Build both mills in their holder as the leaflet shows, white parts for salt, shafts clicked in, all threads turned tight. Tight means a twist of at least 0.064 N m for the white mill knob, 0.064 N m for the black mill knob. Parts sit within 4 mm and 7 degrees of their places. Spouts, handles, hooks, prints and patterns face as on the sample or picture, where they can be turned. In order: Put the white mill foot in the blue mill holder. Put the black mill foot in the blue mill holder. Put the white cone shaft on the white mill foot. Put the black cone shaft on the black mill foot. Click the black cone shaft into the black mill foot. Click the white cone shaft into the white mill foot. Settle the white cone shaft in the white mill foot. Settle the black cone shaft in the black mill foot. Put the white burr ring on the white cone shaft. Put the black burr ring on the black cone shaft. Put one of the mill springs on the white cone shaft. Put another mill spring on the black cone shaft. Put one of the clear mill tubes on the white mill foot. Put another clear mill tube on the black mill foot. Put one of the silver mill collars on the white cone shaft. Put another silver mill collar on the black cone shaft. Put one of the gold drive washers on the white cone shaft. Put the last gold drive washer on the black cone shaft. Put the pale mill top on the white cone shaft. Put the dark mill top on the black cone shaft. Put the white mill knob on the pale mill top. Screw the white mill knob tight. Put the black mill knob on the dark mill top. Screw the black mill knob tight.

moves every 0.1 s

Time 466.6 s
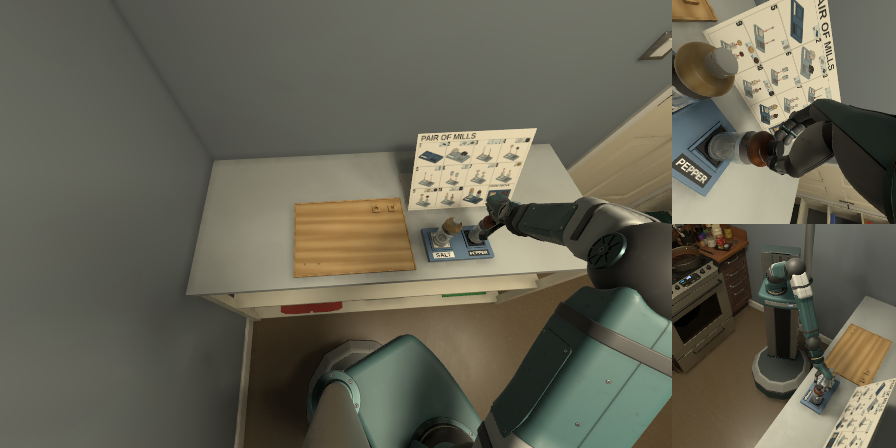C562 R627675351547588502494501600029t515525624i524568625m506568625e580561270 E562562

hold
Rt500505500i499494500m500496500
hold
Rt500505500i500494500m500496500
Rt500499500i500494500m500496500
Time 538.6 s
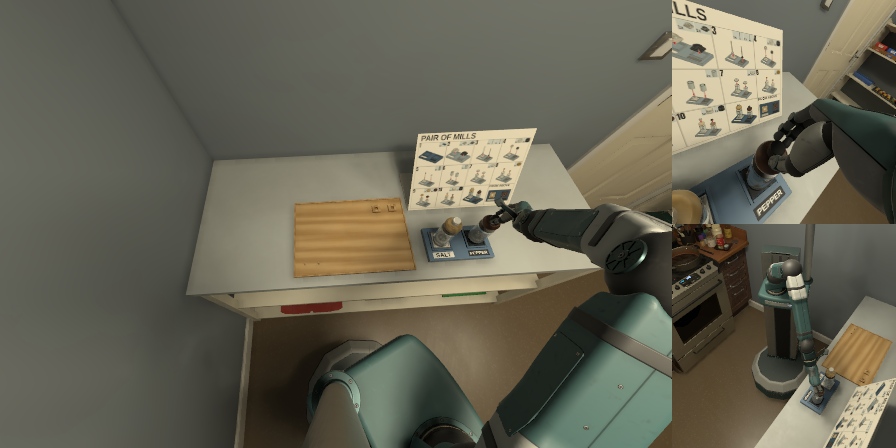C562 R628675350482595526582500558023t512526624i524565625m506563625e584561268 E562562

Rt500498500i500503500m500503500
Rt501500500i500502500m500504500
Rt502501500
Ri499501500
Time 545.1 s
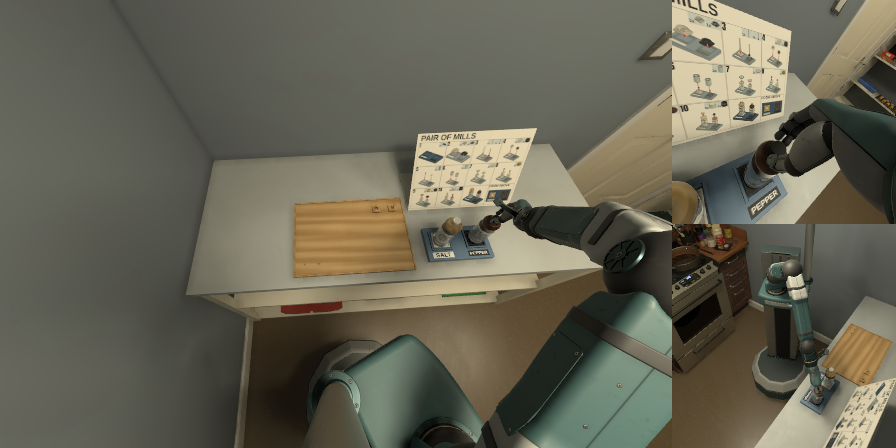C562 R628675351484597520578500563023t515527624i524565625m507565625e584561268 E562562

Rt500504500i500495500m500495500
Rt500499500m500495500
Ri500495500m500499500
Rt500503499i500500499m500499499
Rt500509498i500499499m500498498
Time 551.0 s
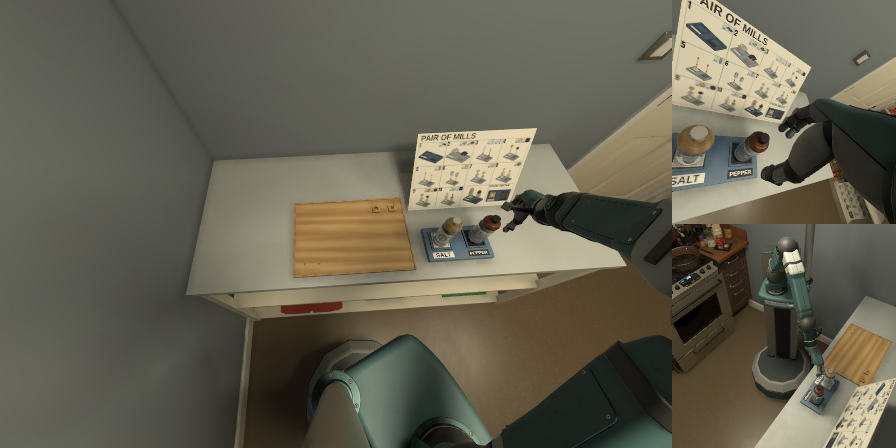C562 R620653338500600500552500585060t515509625i524584625m506584625e574543253 E562562

hold
hold
hold
hold
hold
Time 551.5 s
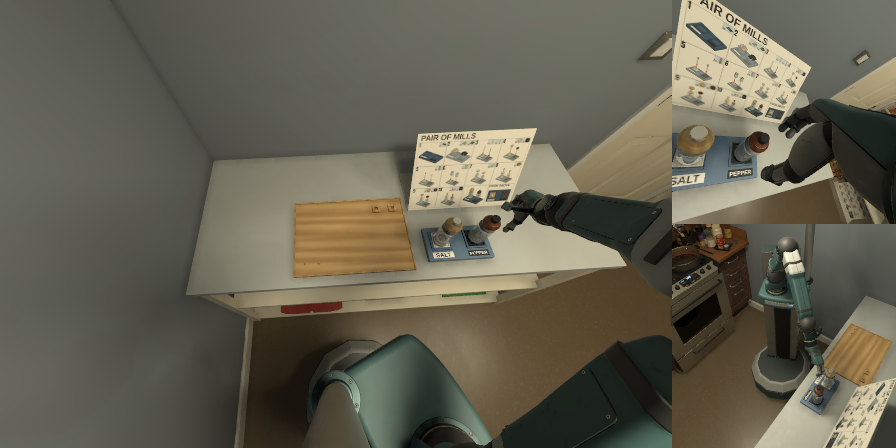C562 R620653338500600500552500585060t515509625i524584625m506584625e574543253 E562562

done
